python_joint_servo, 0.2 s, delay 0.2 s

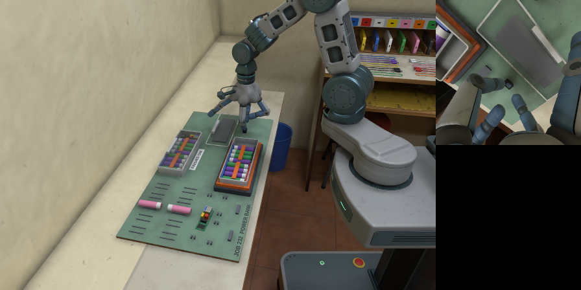R joints 64 -32 16 123 0 41 71, 403 -322 51, 0 0 -100, -23 -97 0, 25, tips 0 -22 158, 126 0 136, 0 22 158, -20 0 125. Torso joints 562. Base. Camera 458 687 686, 4 -81 -59, -100 -2 -3
arm.servo_j([1.121, -0.557, 0.274, 2.151, 0.003, 0.713, 1.233])
arm.gripper.move(0.025)
arm.move_thumb(0.000, -0.022, 0.158)
arm.move_index(0.126, 0.000, 0.136)
arm.move_middle(0.000, 0.022, 0.158)
arm.move_ring(-0.020, 0.000, 0.125)
torso.move(0.562)
base.move(0.000, 0.000, 0.000)

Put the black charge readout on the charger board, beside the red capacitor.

arm.servo_j([1.117, -0.550, 0.324, 2.166, 0.003, 0.648, 1.240])
